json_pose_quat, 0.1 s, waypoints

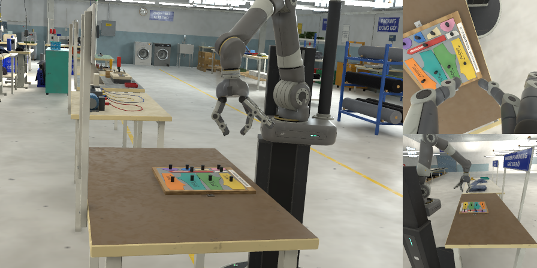R 437 -226 201, 3 13 -99, 14 98 13, 37, tips 0 -31 176, 30 123 159, 0 29 178, -30 124 157. Base. Camera 2287 -248 524, -98 -5 -19, -6 100 6
{"arm": {"position": [0.437, -0.226, 0.201], "rotation": [0.008, 0.070, 0.995, 0.066], "gripper": 0.037, "thumb": [0.000, -0.031, 0.176], "index": [0.030, 0.123, 0.159], "middle": [0.000, 0.029, 0.178], "ring": [-0.030, 0.124, 0.157]}, "base": [0.000, 0.000, 0.000]}

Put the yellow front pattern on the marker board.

{"arm": {"position": [0.437, -0.226, 0.205], "rotation": [0.004, 0.074, 0.995, 0.067], "index": [0.030, 0.126, 0.156]}}
